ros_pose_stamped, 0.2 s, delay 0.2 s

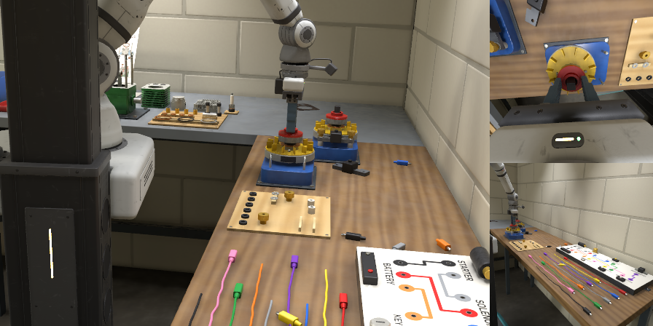R 338 -439 122, 0 0 -100, -99 13 0, 39. Base. Camera -1195 -299 473, 96 -2 -28, -1 -100 4
pose: {position: {x: 0.3375, y: -0.4388, z: 0.1217}, orientation: {x: -0.658, y: 0.753, z: 0.002, w: 0.001}}
gripper: {position: 0.0387}
base: {forward: 0.0000, left: 0.0000, turn_left: 0.000}

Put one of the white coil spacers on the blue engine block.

pose: {position: {x: 0.2953, y: -0.4438, z: 0.1693}, orientation: {x: -0.658, y: 0.753, z: 0.000, w: 0.001}}
base: {forward: -0.0002, left: 0.0000, turn_left: 0.000}
